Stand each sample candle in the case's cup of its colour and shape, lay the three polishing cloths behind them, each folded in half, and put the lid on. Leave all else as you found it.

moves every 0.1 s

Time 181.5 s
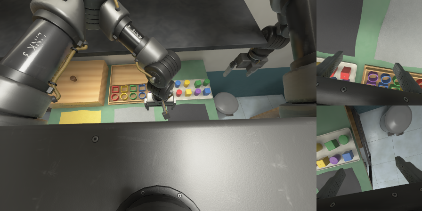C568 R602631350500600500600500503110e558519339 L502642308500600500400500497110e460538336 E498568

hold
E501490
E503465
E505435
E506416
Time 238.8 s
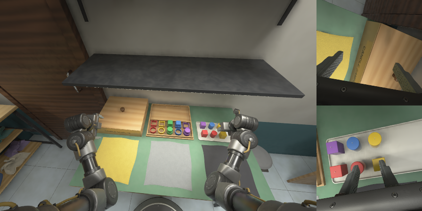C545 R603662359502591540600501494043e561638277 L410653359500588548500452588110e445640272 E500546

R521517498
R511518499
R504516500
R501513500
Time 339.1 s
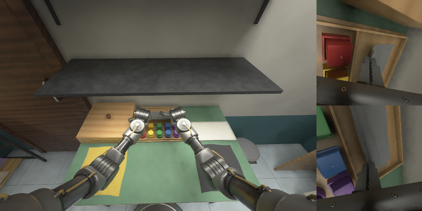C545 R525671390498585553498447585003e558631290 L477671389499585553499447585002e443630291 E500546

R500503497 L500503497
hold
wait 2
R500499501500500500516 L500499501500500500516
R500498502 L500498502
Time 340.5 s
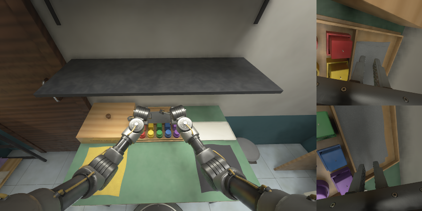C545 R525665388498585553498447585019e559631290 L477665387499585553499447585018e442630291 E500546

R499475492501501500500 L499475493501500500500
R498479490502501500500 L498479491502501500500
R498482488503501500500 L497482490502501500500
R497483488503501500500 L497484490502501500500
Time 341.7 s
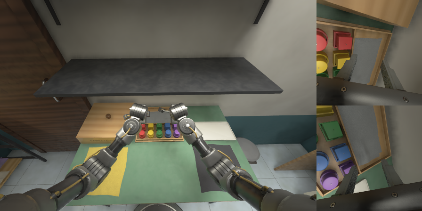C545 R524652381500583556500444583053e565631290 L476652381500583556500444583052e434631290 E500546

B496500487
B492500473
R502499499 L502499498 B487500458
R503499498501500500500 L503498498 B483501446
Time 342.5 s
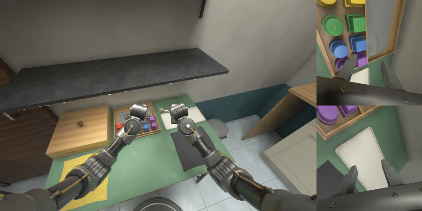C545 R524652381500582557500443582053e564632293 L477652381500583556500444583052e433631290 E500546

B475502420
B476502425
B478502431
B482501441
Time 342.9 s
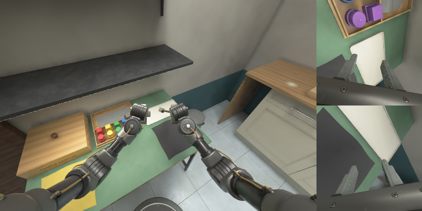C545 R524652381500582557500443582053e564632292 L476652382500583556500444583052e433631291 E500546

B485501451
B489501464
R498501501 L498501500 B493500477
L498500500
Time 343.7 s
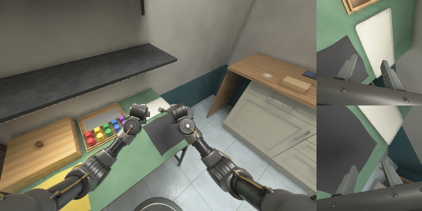C545 R524652381500582557500443582053e566631290 L476652381500583556500444583052e435631290 E500546

R502501500499499500500 L502500497499499500500
R503502500497497500500 L502502495497497500500
R503504501495495500500 L503504493496495500500
R504505501494494500500 L504505491494494500500
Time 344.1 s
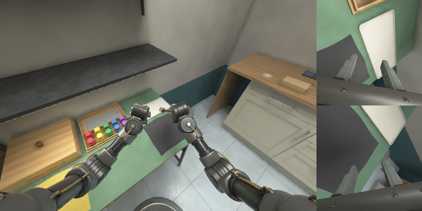C545 R525653382497585553497447585053e563632289 L477653379498585553497447585052e435631291 E500546

R505507501493493499500 L506506489493493500500
R507507501493492499500 L508507487492492499500
R507508501492491499500 L509508486492491499500
R507509501491490499500 L509509486491490498500
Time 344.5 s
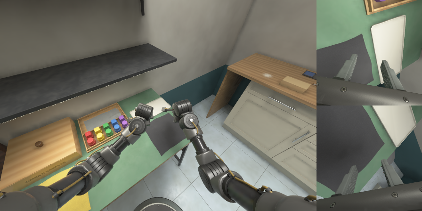C545 R527656382493590544487455589053e556632288 L480656375494589544487455588052e436629293 E500546

R507511502491490498500 L510510485491490498500
R507511502491490498500 L511512484490489498500
R506512501490489497500 L511513484490489498500
R506512501490489497500 L512513484490489498500
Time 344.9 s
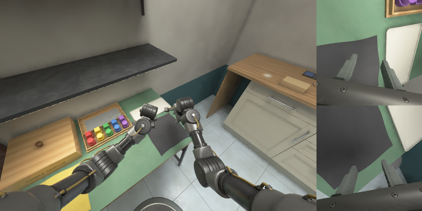C545 R529660383491594531473467591053e551629291 L484660369491594532473467591052e441628294 E500546

R505513501490489497500 L512513484490489497500
R505514501491490497500 L512513484491489497500
R506514501491490496500 L511514485491489496500
R506514501492490496500 L511514485491490496500
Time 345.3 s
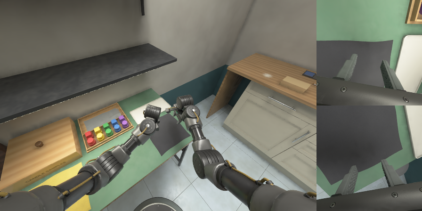C545 R531665383491598520461478590053e550625297 L488665364491598520461478589052e448628294 E500546

R505513501492490496500 L511514486492491496500
R504513500493491496500 L511514487493491496500
R503512500494492496500 L510513489494492497500
R503511500495493497500 L509511490494493497500
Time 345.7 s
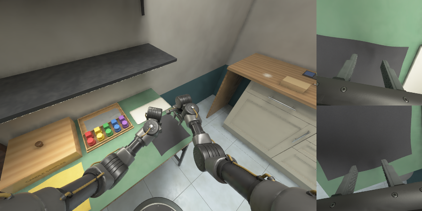C545 R533671383495599509449490585053e551621302 L492671359495599509449490585052e453628291 E500546

R502509500495494497500 L507509492495494497500
R502507500496495498500 L506507493496495497500
R501505500 L503504496
hold
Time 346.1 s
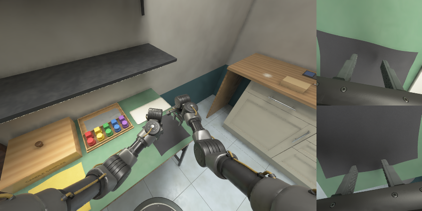C545 R533673383497600504444495583053e551618305 L494673356497600504444495583052e456628290 E500546

hold
hold
hold
R497500500 L498500500 B501500499
R494500498500499500500 L496500498500499500500 B502500495
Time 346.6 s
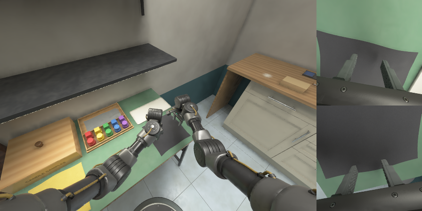C545 R533673383497600504444494583053e551618305 L493673356497600504444495583052e456628290 E500546

R492499496 L495500495 B504500489
R493500494 L494500493500498500500 B506500484
R493500494500499500500 L494500492 B508500483
R492501495500498500500 L492500493500498500500 B507500484
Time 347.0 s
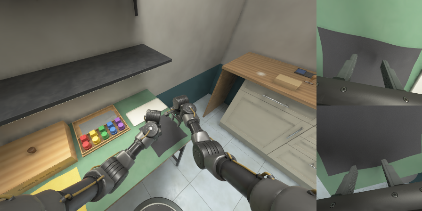C545 R530673381497600504443495582053e549619304 L491673354497600504442495582052e453630288 E500546

R489500497500497500500 L491500494 B506500487
R488500499 L489500495500498500500
R486499500500498500500 L489500497500498500500
R486499501500498500500 L490500498500497500500
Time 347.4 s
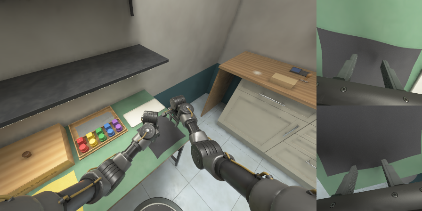C545 R525673381497600504440495580053e548619304 L487673352497600504440495580052e450632287 E500546

R489499501500498500500 L492499499
L495500500
R498500501
hold
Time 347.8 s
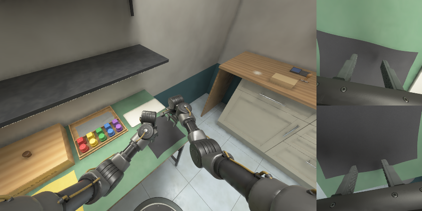C545 R523673381496600504439495579053e547618305 L486673352497600504439495579052e449632287 E500546

hold
hold
R500503500499500499500 L500503500499500499500
R500507499 L500507500
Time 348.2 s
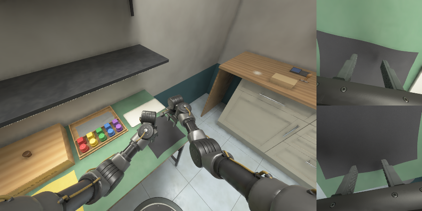C545 R523674381497600503439496579053e547617305 L486674352498600504439496579052e449632287 E500546

R500510499498500498500 L499511499498500499500
R500512499498500498500 L499512499498500499500
R500511499498500498500 L499511499498500498500
R501510499498500499500 L500510499498500498500
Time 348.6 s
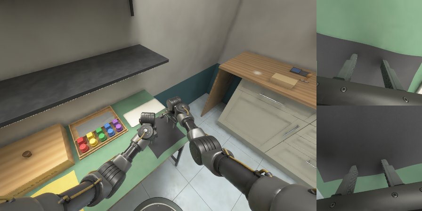C545 R523678381499600501439499579053e547616307 L485678352500600501439499579052e451633285 E500546

R501508500499500499500 L500508500
R500507500 L500507500
R500506500 L499506500
R499505500 L500505500
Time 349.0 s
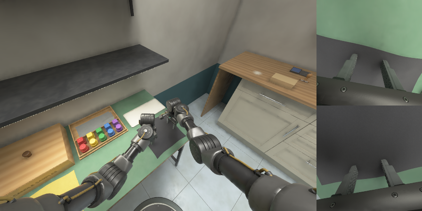C545 R523681381500600500439500579053e547615308 L485681352500600500439500579052e452633284 E500546

R500504500 L500504500
R500504500 L500503500
L500504500
hold
R500504500
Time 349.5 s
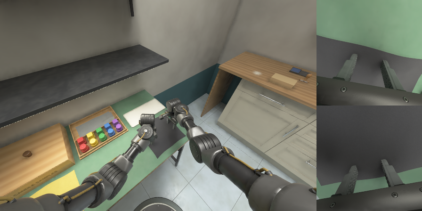C545 R523681382500600500439500579053e547614309 L485681353500600500439500579052e453633285 E500546

R500504499500500500490 L500504500500500500490
L500504500500500500490
L500504500500500500490
R499504500
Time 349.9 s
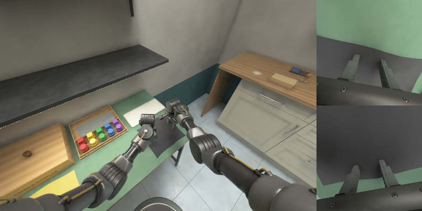C545 R523681381501600501439500579043e547614309 L485681353500600501439500579043e453633285 E500546

R499504500499500501490 L499504500499500500490
R499504500499500501490 L499503500499500500490
hold
L500503499500500500500
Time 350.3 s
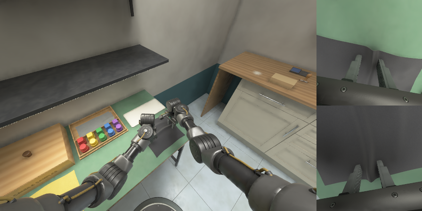C545 R523681381500600500439500579034e547614309 L485681352500600500439500579034e453633285 E500546

R499503500500500500492 L500503499500500500492
hold
L499503499
R499503500500500501504
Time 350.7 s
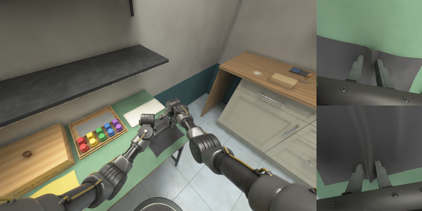C545 R523681381500600500439500579027e547614309 L485681352500600500439500579027e452633284 E500546

R500503499500500500490 L499503500500500500490
R500503499500500500490 L499503500500500500490
R499503499
L499503499
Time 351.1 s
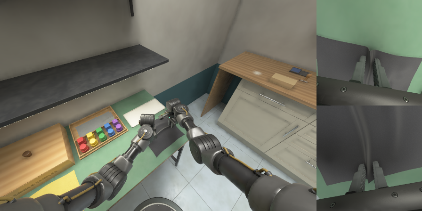C545 R523681381500600501439500580018e547615308 L485681352500600501439500579017e452633284 E500546

R499503500500500501492 L499503499499500500492
hold
hold
hold
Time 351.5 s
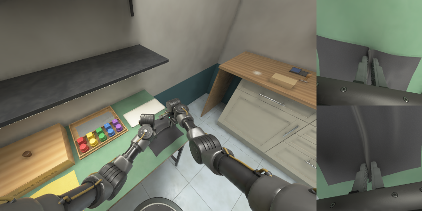C545 R523681381500600501439499580010e547615308 L485681352500600500439500579010e452633284 E500546

R499503499499500500495 L498502500500500500495
R499503499499500500495 L498502499500500500495
hold
R499502499
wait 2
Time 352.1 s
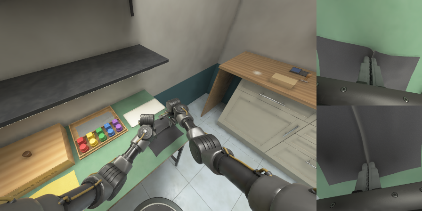C545 R523681381500600500439500580003e546615308 L485681352500600501439500580002e452633284 E500546

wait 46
R498502499
L498502499
hold
hold
hold
hold
hold
hold
Le500498504
hold
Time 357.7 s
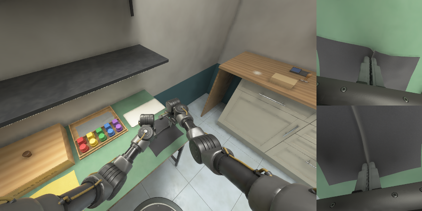C545 R523681381500600500440500580003e546615308 L485681352501600501439500580002e452633284 E500546

Le501496507
R499501499 L498501500
R499497500 L498497501
R498494502501500501500 L498493502501500501500
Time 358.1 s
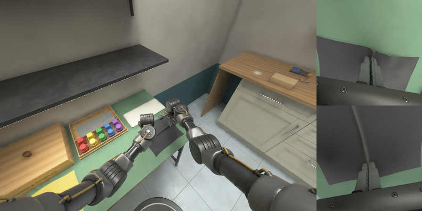C545 R522680381500600500439500580003e546615308 L485680352500600500439500580002e452632286 E500546

R497490504504500503500 L498489503504500503500
R496488504507500505500 L497488504506500505500
R497487504508500506500 L496487505508500506500
R496486506508500506500 L495486507508500506500
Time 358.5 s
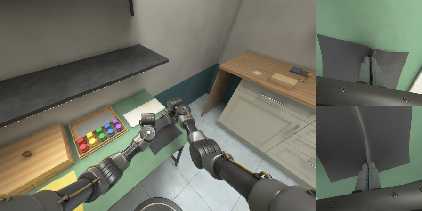C545 R521676382494599508440490579003e547618304 L483676354494599509440490579002e448632288 E500546

R495485509508500506500 L495485508508500506500
R494484510508500506500 L494485510507500506500
R495483511508501507500 L493483512508501506500
R495482511508502506500 L493482514508502506500e486488519
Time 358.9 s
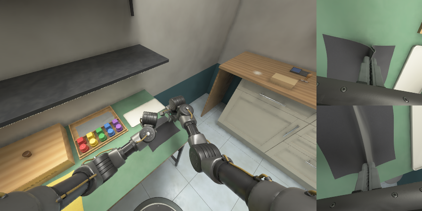C545 R519670386486597518442477578003e546621301 L481670357487597519442477578002e442629293 E500546

R496481512508503506500 L492480516508503506500
R496480511508505506500 L492480518508505506500
R498480510508507506500 L492481519508507506500
R499480509509508505500 L493480520508508505500
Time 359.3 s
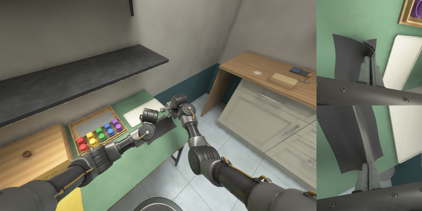C545 R518662390481594529449465579003e545622299 L479663364481593530449464578002e437625299 E500546

R501479508509509505500 L493479520508509505500
R502479506509510505500 L493479521509510505500
R503479504509511505500 L494479521509511505500
R503479503509511504500 L495479520509512504500
